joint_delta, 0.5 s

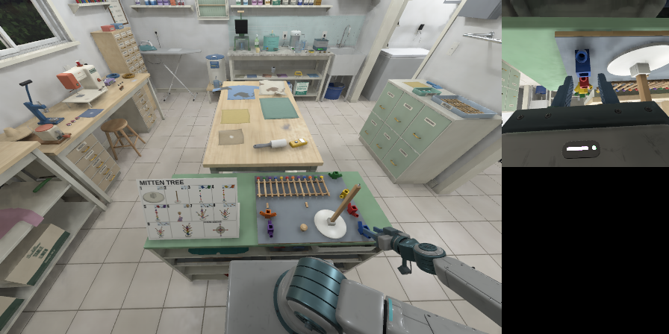R joints 121 67 54 121 -18 13 -80, 308 -382 880, 70 9 -71, -13 99 0, 40. Torso joints 591. Base. Camera 3 150 1604, 69 -1 -72, -1 -100 0

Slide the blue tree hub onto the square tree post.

R441545457469489454503460 B500500500
